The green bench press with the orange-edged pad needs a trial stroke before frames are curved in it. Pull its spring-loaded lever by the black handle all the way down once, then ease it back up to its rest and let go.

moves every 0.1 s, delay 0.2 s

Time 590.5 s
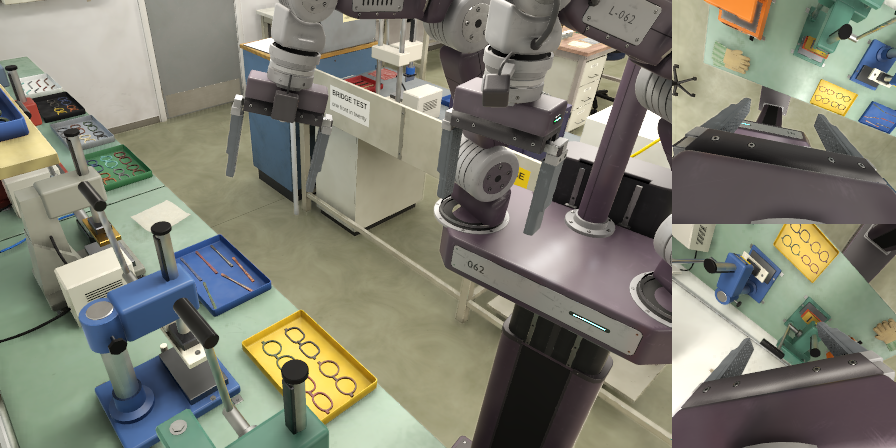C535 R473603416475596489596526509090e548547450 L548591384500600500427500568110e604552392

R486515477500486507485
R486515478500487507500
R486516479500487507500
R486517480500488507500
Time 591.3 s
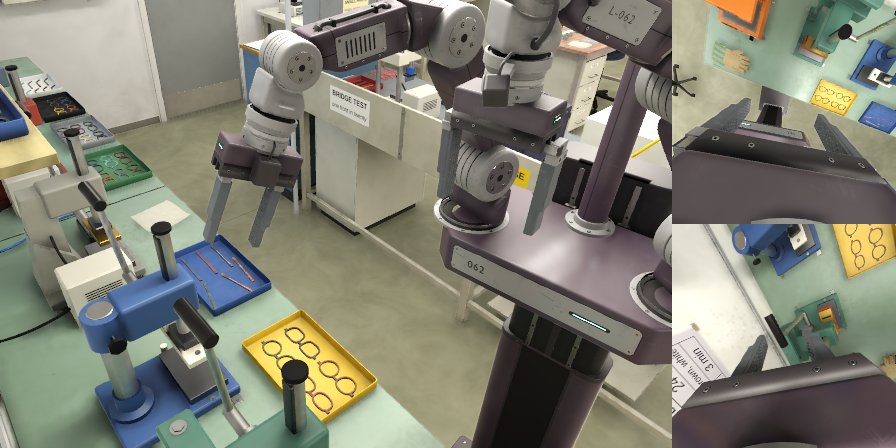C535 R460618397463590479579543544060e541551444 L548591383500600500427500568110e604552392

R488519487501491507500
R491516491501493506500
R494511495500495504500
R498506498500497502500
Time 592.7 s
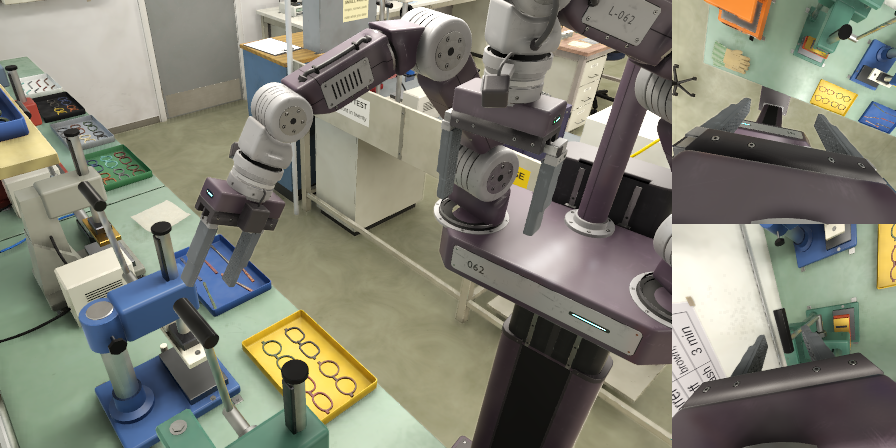C535 R454627392457587475568549555060e537554441 L548591383500600500427500568110e604552392

hold
R496512496
R489526492
R484535488
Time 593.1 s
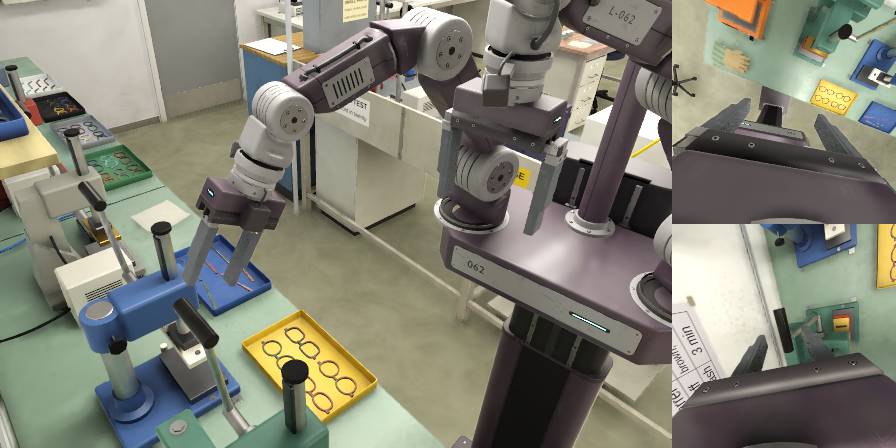C535 R453629391457587475568549555060e536555440 L548591384500600500427500568110e604552392

R482536487
R486530490
R491520494
R497508498 L504499501
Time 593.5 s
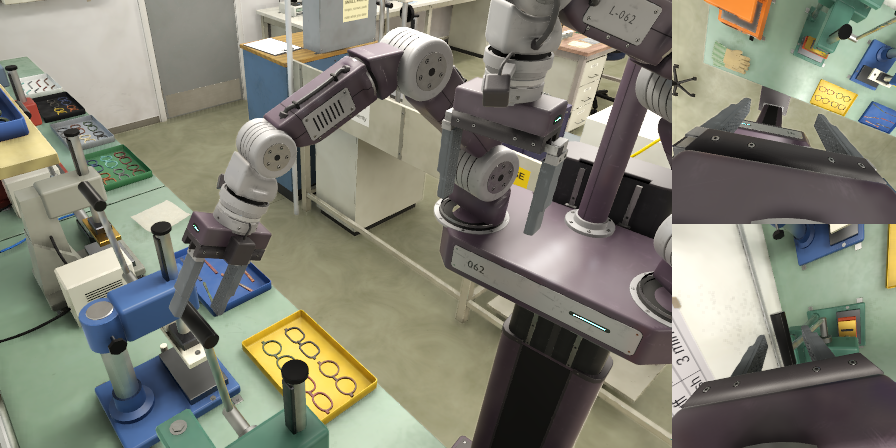C535 R447642387458587475568549555060e527563435 L548591383500600500427500568110e604552392

hold
R503498500
R502499500500500501460
R501500499500500501460
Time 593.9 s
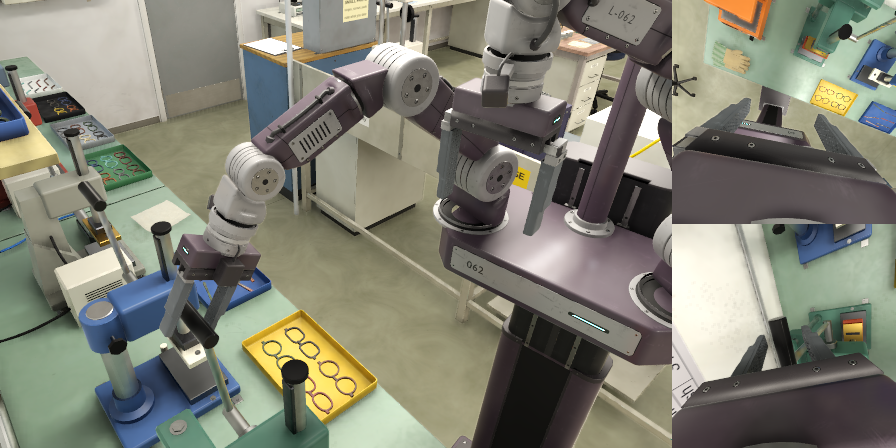C535 R445646386457587475568549555060e525565434 L549591384500600500427500568110e604552392

R501500500500500500460
R502500501500500499475
R503500501
hold
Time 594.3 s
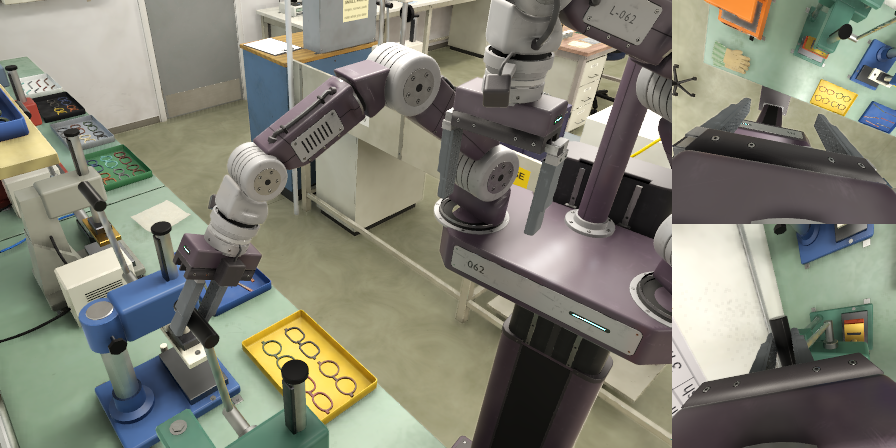C535 R444646385457587475567550555026e525565434 L548591383500600500427500568110e604552392

hold
hold
hold
R508499506
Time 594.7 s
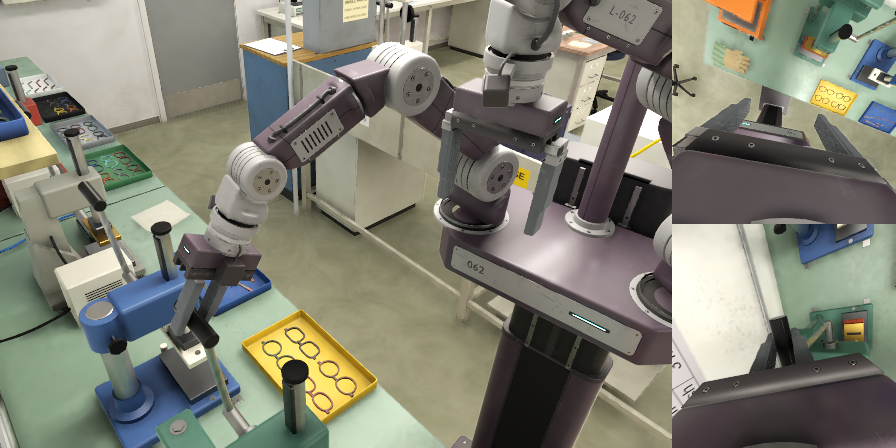C535 R445646386457586474567550555026e525565434 L548591383500600500427500568110e604552392

R516499512500500500500
R527501521
R535504529502500499500
R540508533
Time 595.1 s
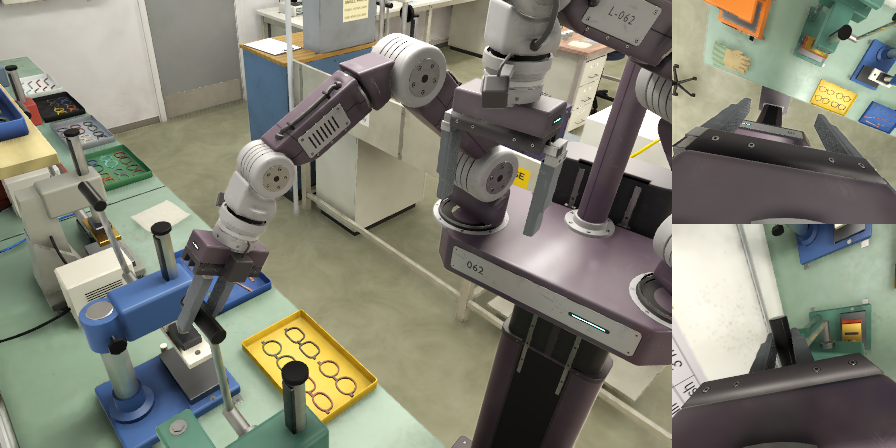C535 R451646391456586474567551554026e530560437 L548591383500600500427500568110e604552392

R540513533502501499500
R539519532
R537524531503500498500
R535529529
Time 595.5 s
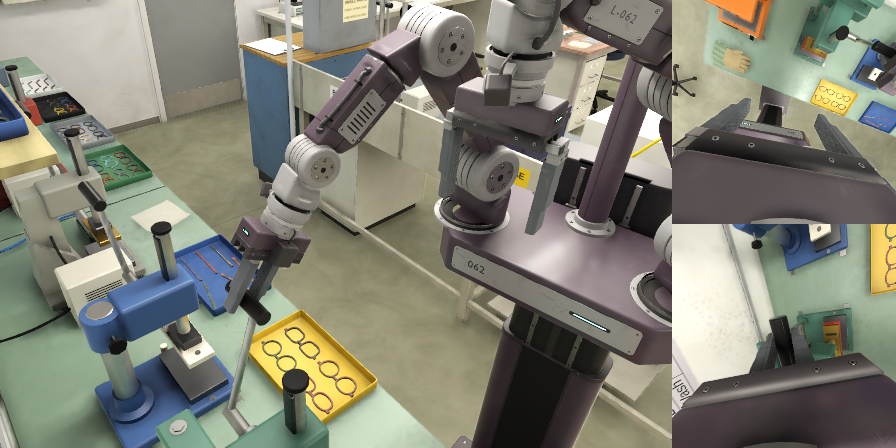C535 R467652404455585475566551554026e539552444 L549591384500600500427500568110e604552392

R533533527502501498500
R531537526502501499500
R528539523
R524542520
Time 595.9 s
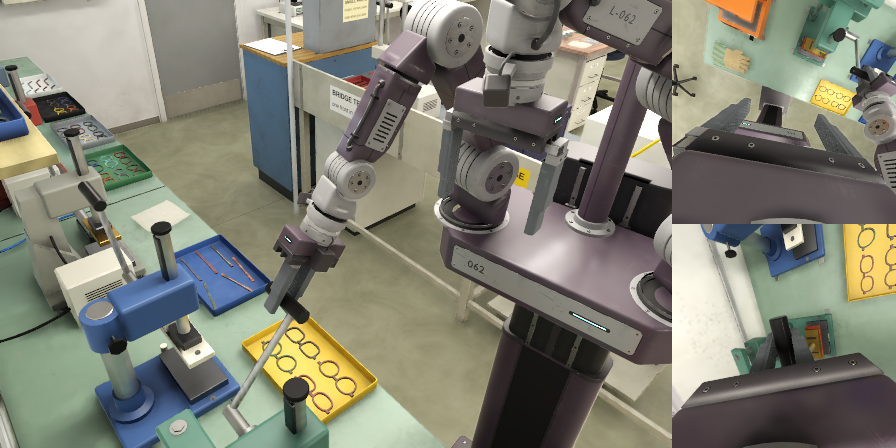C535 R479664414454586476567551554026e540551445 L549591383500600500427500568110e604552392

R521545517502500498500
R516547514
R513548510
R509545507
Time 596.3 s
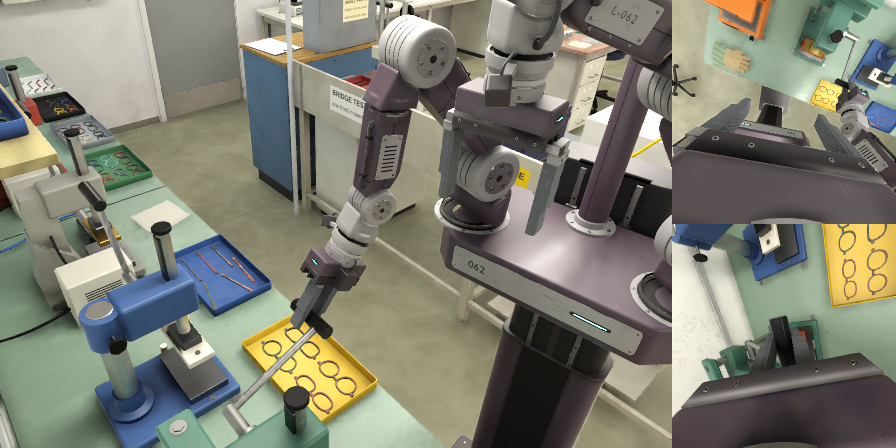C535 R487682420454586477567550555026e527561440 L549591383500600500427500568110e604552392

R506542505
R503536503
R502530502
R502521501
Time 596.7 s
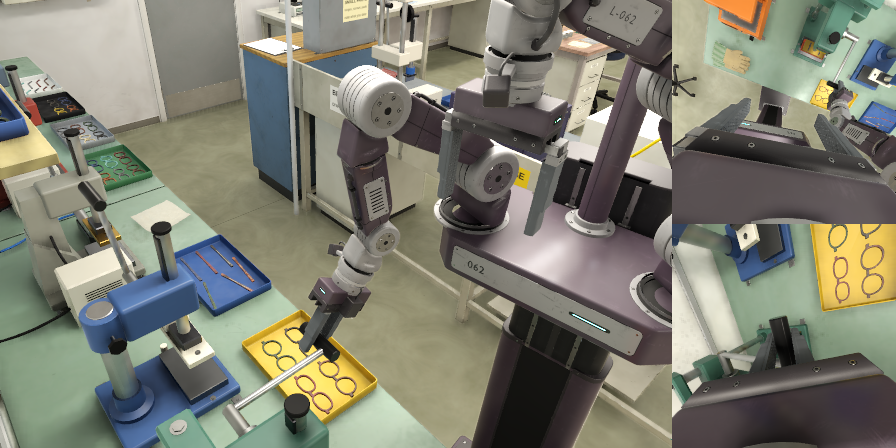C535 R489700422455586477567550555026e514578434 L548591383500600500427500568110e604552392

R502513501
R502511502502500499500
hold
hold
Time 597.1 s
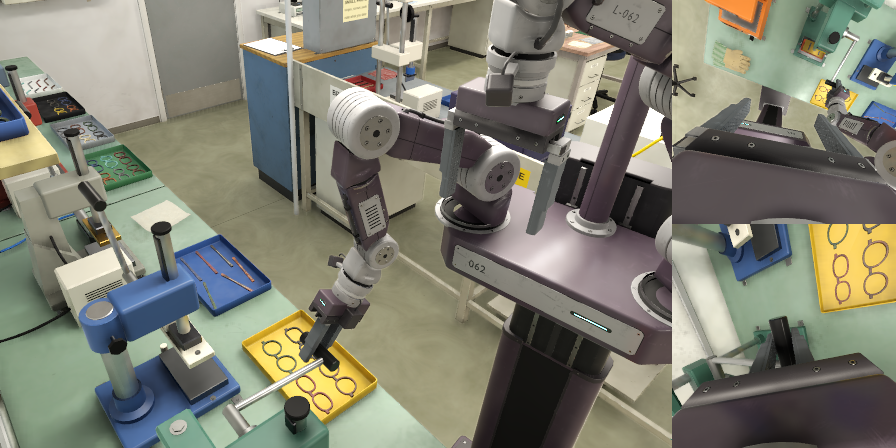C535 R489703422453586477567551554026e511583433 L549591384500600500427500568110e604552392

hold
R503502502501500498500
R504492503
R504475503
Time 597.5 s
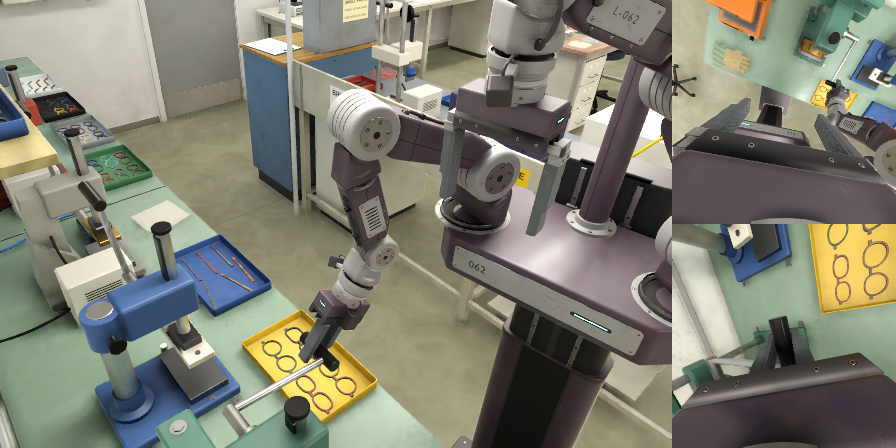C535 R488704421454586478567550555026e512582433 L549591383500600500427500568110e604552392

R502460501
R499454499
R497453497
R494453494499500501500
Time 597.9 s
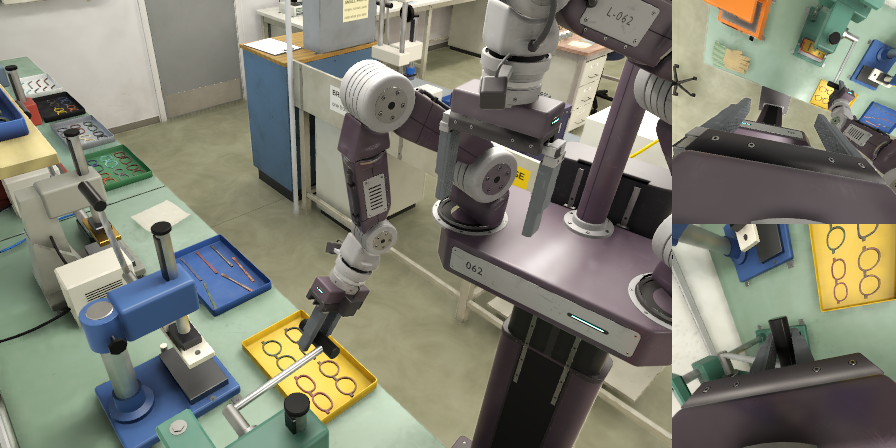C535 R488690421456587479568548555026e521567437 L548591383500600500427500568110e604552392

R491454491
R487456488498500501500
R484458485
R480460482498500502500
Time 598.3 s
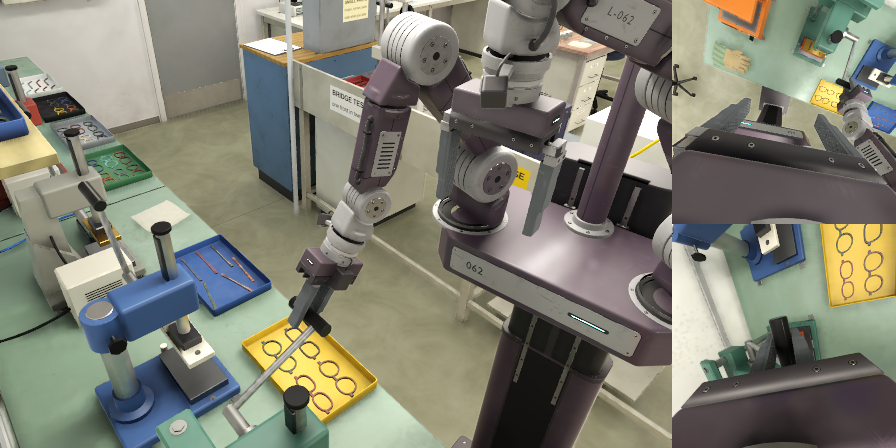C535 R482670416457588478568547556026e536554444 L548591383500600500427500568110e604552392

R476462479498500502500
R473466476498500502500
R470469474498500501500
R468474472
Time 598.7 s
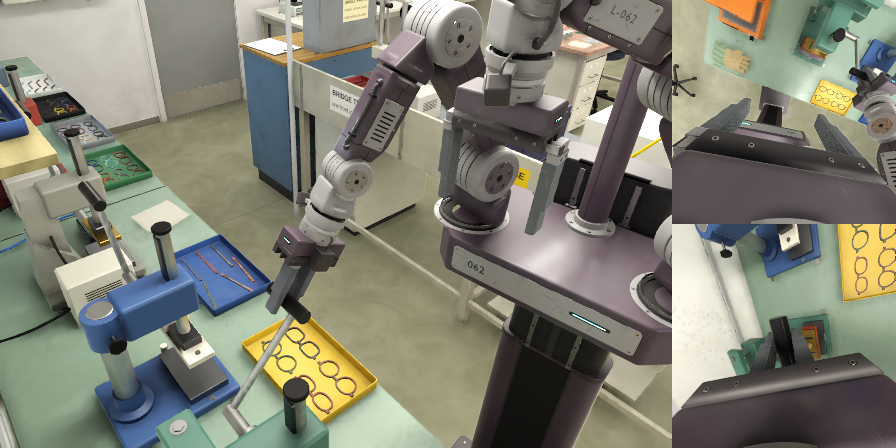C535 R473657409457587477568548555026e541551445 L549591384500600500427500568110e604552392

R467478471
R467483471498500502500
R468487472
R471491474
